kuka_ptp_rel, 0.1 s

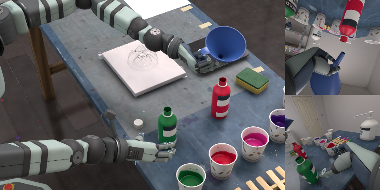R joints 111 27 50 98 0 22 9, 629 18 143, 20 84 -50, 97 -23 0, 78, tips 13 -6 104, 17 85 106, 4 85 106, -10 85 102. L joints 93 55 76 84 -9 12 159, 741 302 223, 94 29 20, -34 87 35, 6, tips 13 -26 104, 13 -51 105, 5 -38 52, -9 -36 47. Torso joints 654. Camera 849 -787 1104, -22 69 -69, 96 27 -3

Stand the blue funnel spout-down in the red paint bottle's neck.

R: GRIP(78.5)
L: PTP_REL {A1 -3.80, A2 -2.17, A3 1.50, A4 -3.39, A5 -6.49, A6 -0.86, A7 2.26}
L: GRIP(0.0)
